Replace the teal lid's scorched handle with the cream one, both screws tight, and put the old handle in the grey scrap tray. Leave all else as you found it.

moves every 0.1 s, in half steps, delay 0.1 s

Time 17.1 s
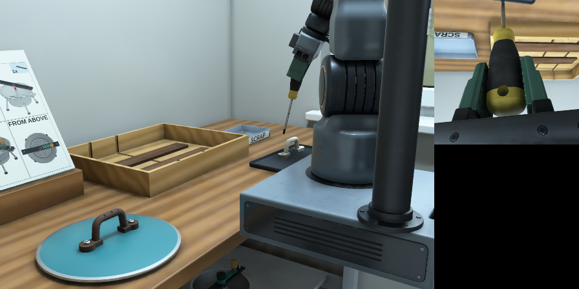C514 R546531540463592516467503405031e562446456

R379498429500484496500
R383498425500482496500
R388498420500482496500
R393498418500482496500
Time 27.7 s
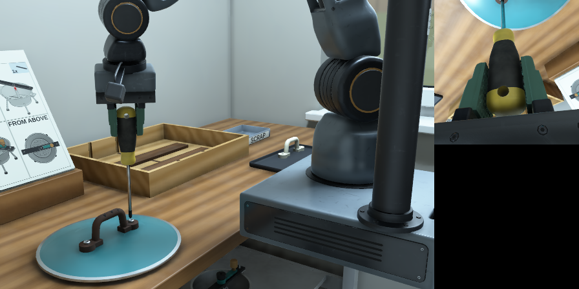C514 R463542439498598519400499492031e536450443

R507500501499604498500
R504500500497606499500
R505500497498604501500
R507500496498606501500
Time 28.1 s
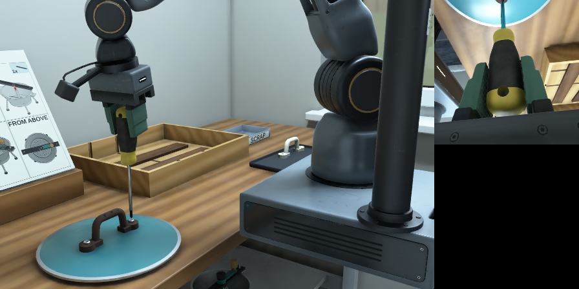C514 R464542438511598516418500558031e532452443

R504500495498606501500
R503500496498606501500
R502500495498606501500
R502500495498606501500
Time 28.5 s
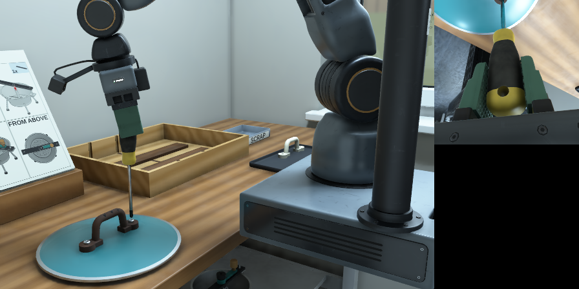C514 R465542437519598503486500599031e530453444

R499500494498606501500
R499498494498606501500
R497498495498604501500
R496500497498606501500
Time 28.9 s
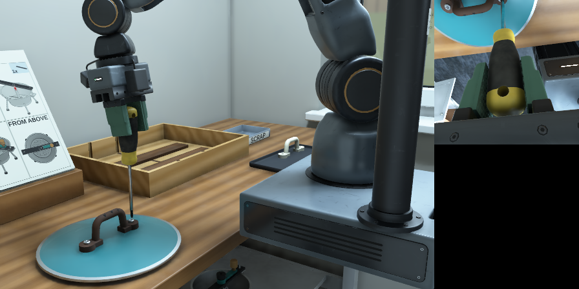C514 R465542436514598487569500572031e532452446

R496500497497606499500
R496498497497606499500
R495500498498604501500
R493500499498604501500
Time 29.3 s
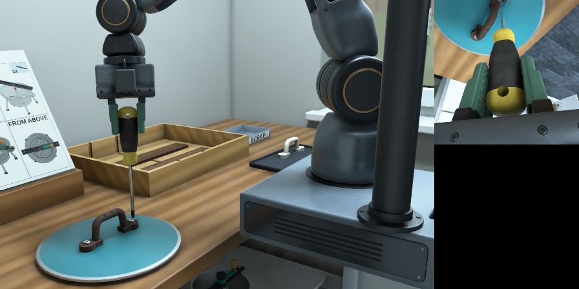C514 R464542435500598480600500499031e536450447

R494498501498604501500
R494498501500606500500
R495498503500606500500
R495498503498602501500
